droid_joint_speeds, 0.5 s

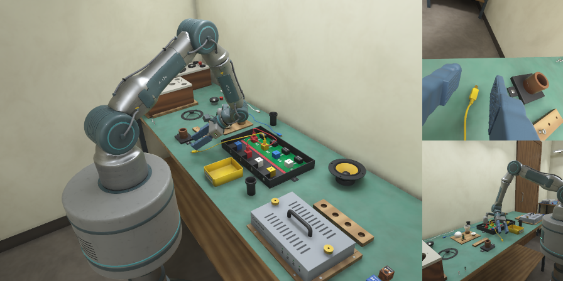R joints 7 57 102 46 69 3, 464 112 72, -39 73 -56, 78 59 21, 44. Torso joints 253. Base. Camera -368 -791 784, 62 60 -51, 65 -75 -10

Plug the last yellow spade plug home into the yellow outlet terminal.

[-0.01, 0.12, 0.03, 0.08, -0.12, -0.11, 0.73, 0.000, 0.000, 0.000, 0.000]
